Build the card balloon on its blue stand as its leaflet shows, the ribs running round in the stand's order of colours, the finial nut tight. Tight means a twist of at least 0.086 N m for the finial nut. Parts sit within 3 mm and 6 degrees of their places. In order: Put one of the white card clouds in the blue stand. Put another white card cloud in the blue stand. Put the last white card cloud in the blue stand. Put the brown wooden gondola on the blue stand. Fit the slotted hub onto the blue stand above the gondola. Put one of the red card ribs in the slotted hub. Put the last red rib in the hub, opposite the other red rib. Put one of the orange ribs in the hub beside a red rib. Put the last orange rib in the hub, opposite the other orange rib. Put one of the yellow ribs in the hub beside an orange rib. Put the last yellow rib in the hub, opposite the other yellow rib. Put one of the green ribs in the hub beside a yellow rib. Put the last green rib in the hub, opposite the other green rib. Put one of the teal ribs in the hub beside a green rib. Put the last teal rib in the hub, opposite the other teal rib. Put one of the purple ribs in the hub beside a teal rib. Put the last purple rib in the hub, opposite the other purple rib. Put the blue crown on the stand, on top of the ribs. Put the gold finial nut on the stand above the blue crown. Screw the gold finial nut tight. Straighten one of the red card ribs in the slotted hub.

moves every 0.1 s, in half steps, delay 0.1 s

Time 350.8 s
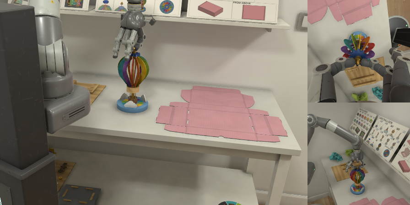C524 R483600608500600500450500413013t500479658i530596676m500515660r470595676e416497544

Rt500500501m500499500
Rt500498500m500501500
Rt500497500m500503500
Rt500495500m500505500
Rt500495500i500508496m500508500r500508496
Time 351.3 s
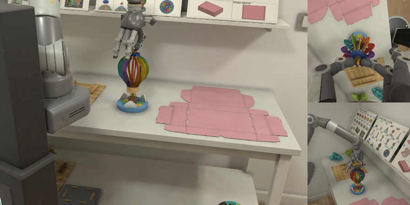C524 R484601608500600500451500413016t500478658i530596676m500517660r470595676e416497544

Rt500497500i500517491m500506500r500517491
Ri500520488r500517490
Ri500519487r500516489
Ri500511492r500513490
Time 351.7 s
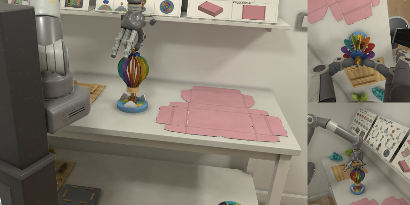C524 R484601608500600500451500413026t500474658i530613667m500523660r470611668e416498544

Ri500508493r500511491
Ri500505496
Rr500504497
hold
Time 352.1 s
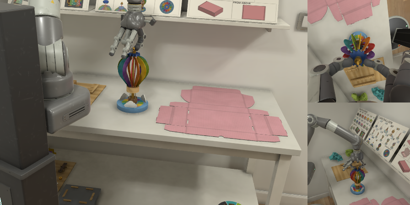C524 R484601608500600500451500413027t500474658i530623658m500524660r470623658e416497544

Ri500501499
R501500502500488500500
R501502502500466500500
R501502502500440500500
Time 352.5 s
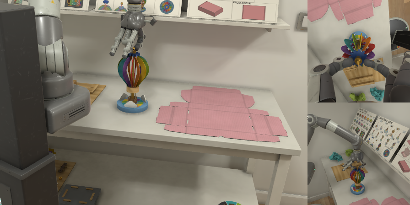C524 R484601608500600500457500410027t500474658i530624657m500524660r470625657e416497544

R500500500500416500500
R502498499500404500500
R502500499500400500500
R501500502500400500500
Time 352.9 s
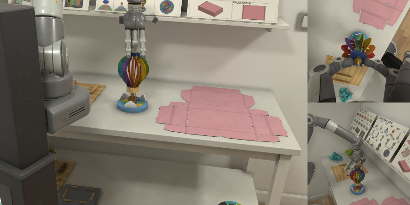C524 R484601608501600500521500402027t500474658i530625657m500524660r470625657e422495541

R501500502500402500500
R501498502500400500500
R500498500500400500500
R500500500500402500500
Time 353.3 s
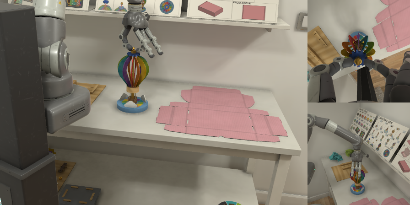C524 R484601609501600500584500445027t500474658i530625657m500524660r470625657e428493537

R501500502500402500500
R501500502500400500500
R501500502501400502500
R498500501501400502500
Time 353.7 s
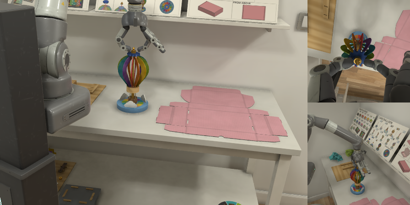C524 R484601609500600501598499519027t500474658i530625657m500524660r470625657e432492535

R498498501500400500500
R500500500500402500500
R500500500500402500500
R500500500500400500500
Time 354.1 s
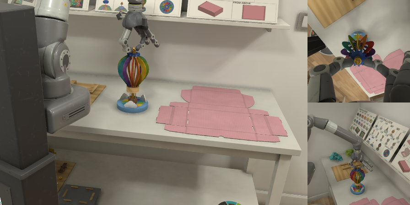C524 R484601609499600501557500582027t500474658i530625657m500524660r470625657e436491532

R497500499500400500500e508500497
R497500499500400500500
R497500499500400500500
R502500499500402500500
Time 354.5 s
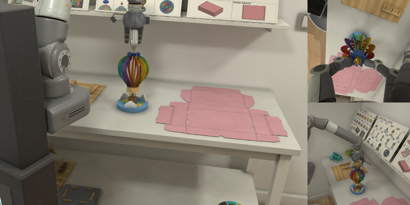C524 R483601609499600501482499598027t500474658i530625657m500524660r470625657e439491531

R500500500500402500500
R497500499499400498500
R499500498499400498500
R501500497500400500500
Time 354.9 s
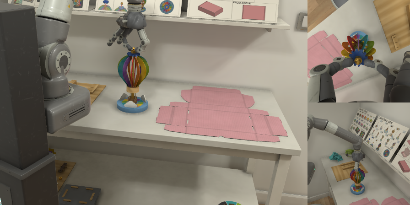C524 R483601609500600500418500558027t500474658i530625657m500524660r470625657e442491530

R502500499500402500500
R500498500500412500500
R499498498498430501500
R500500500498456501500
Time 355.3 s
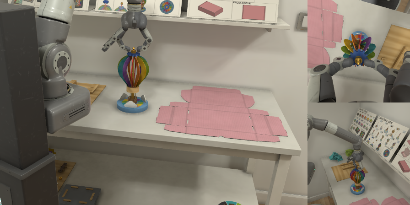C524 R483601609500600500400500491027t500474658i530625657m500524660r470625657e444491528

R500502500500482500500
hold
R500498500500500500500
hold
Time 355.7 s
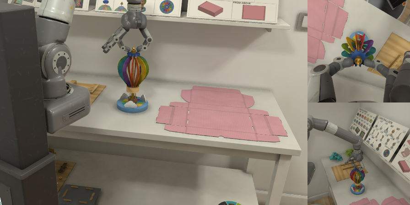C524 R483601609500600499403500477027t500474658i530625657m500524660r470625657e445491528

hold
Rt500505500m500495500
hold
Rt500505500m500495500
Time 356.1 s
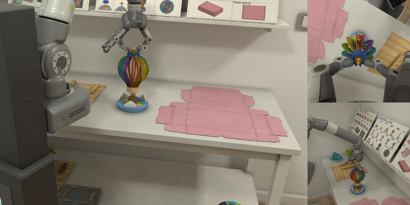C524 R483601609500600499403500477023t500476658i530625657m500522660r470625657e445491528

Rt500504500m500495500
Rt500503500m500495500
Rt500503500m500495500
Rt500500499m500498499
Rt500502498i500496504m500495497r500497502
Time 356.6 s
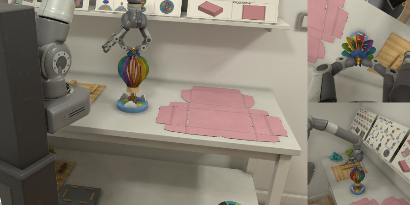C524 R483601609500600499403500477014t500479659i530625657m500517661r470625657e445491528

Ri500493506r500496504
Rt500503498m500494497r500495504
Rm500495498r500493506
Ri500496503r500494504
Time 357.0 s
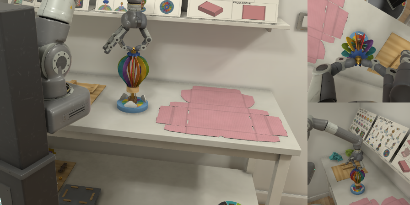C524 R483601609500600499403500477013t500480658i530619662m500516660r470620661e445491528

Rt500503499i500496503r500495503
R500502500500512500500i500496503
R500502500500536500500i500497502r500498502
R500502500500562500500
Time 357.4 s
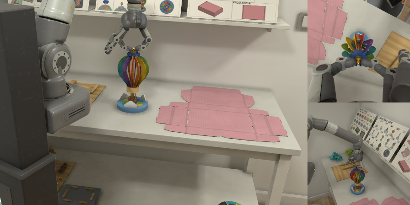C524 R483601609500600499401500485013t500480658i530615665m500516660r470614665e445491528

R500502500500584500500
R501502502500596500500
R501502502500600500500
R501502502500600500500
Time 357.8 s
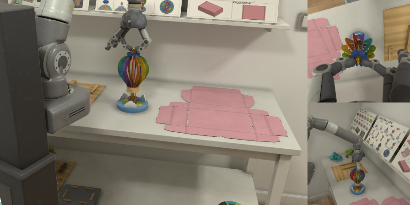C524 R483601609500600499412500548013t500480658i530613666m500516660r470613667e443491529

R501502502500600500500i500499501r500501499e480502510
R501502502500600500500
R501502502500600500500
R501502502500600500500r500499500
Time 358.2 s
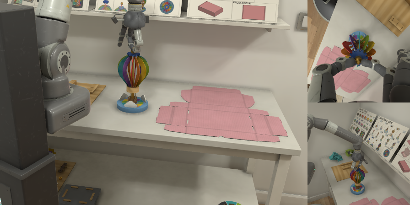C524 R484601609499600500471500596013t500480658i530612667m500516660r470613666e440491531

R503502501500600500500
R503502501500600500500t500504498i500499500m500494497r500498502
R502502499500600500500i500498501m500493497r500497502
R502502499500600500500t500505498i500497502m500492497r500495503
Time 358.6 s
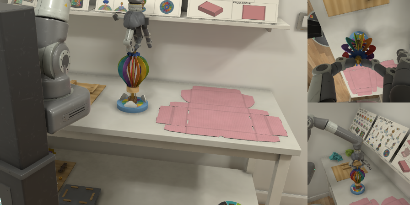C524 R484601609499600500546500589013t500480658i530611667m500516660r470612667e437491532

R503502501500598500500i500495503m500492496r500496502
R501502502500598500500t500506497i500494504m500491496r500495503
R502502499499600498500i500494503m500490495r500494503
R502502499499600498500t500507497i500494503r500493504
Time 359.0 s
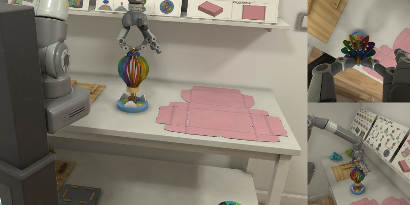C524 R484601609499600500595500531013t500479658i530606671m500516660r470606670e434492534

R502502499502600499500i500495503m500489494r500494503
R502502499502600499500t500508496i500494503r500494503e475504513
R502502499500600500500
R501502502500600500500i500495502r500496502
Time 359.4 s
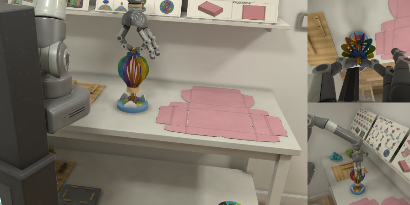C524 R484601608500600501590500456013t500479658i530599674m500515660r470599674e429492536

R500502500500600500500
R502502499500600500500
R500502500499600498500
R500502500497600499500
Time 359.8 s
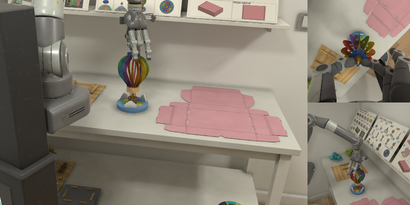C524 R484601608501600501533500406013t500479658i530596676m500516660r470596676e424494539

R500502500500600500500
R501502502500588500500
R503502501500570500500
R501502502500546500500
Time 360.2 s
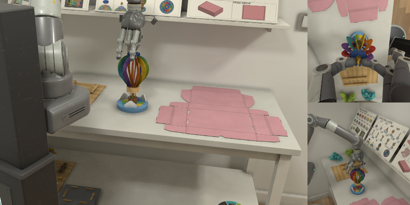C524 R483601608500600500464500407013t500480658i530596676m500516660r470596676e418496543

R502502499500520500500
hold
hold
hold
Rt500504498m500494497
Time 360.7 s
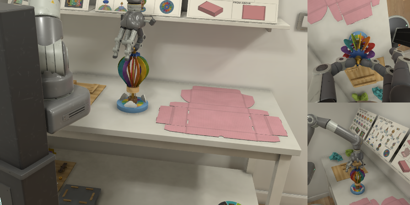C524 R483601608500600500450500413013t500480658i530596676m500516660r470596676e416497544

Rt500500499m500499500
Rt500498500m500501500
Rt500497500m500503500
Rt500495500m500505500
Rt500495500i500508496m500507500r500508496
Ri500516491r500518490
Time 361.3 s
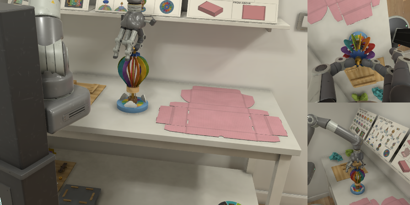C524 R484601608500600500450500413018t500477658i530596676m500518660r470596676e416498544

Ri500517490r500520488
Ri500516489r500518488
Ri500512491r500512491
Ri500509493r500508493
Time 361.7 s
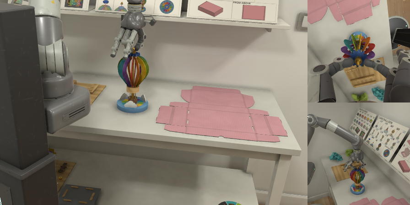C524 R484601608500600500451500413026t500474658i530613666m500524660r470616664e416498544

Ri500506496r500505496
Rt500501500i500504497
Ri500503498
hold
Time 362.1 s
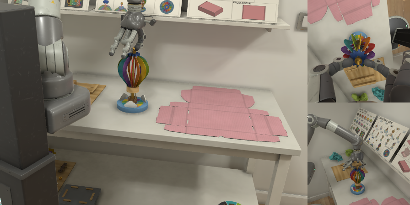C524 R484601608500600500451500413027t500474658i530623658m500524660r470625657e416498544

R500500500500488500500
R500500500500464500500
R500500500500438500500
R500500500500416500500
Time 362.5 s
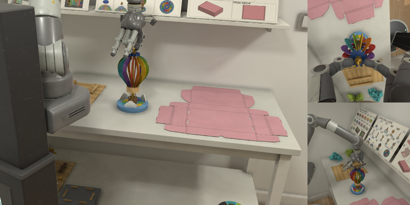C524 R484601608501600500462500407026t500474658i530625657m500524660r470625657e418497544

R502500499500404500500
R503500501500402500500
R503500501500402500500
R501500502500400500500
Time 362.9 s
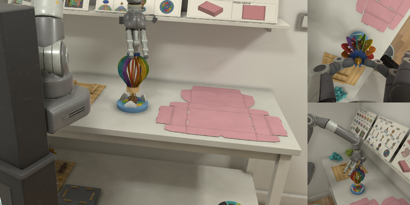C524 R484601608501600500531500405026t500475658i530625657m500524660r470625657e424494539

R500500500500400500500
R500500500500400500500
R501498502501400502500
R501498502501402502500
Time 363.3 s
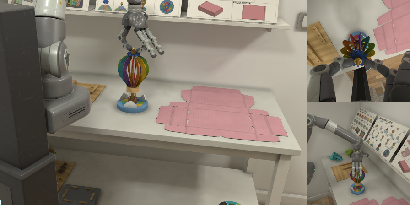C524 R484601609501600500589499454026t500475658i530625657m500524660r470625657e429492536

R500500500500402500500
R498500501500400500500
R498500501500400500500
R501500502500402500500
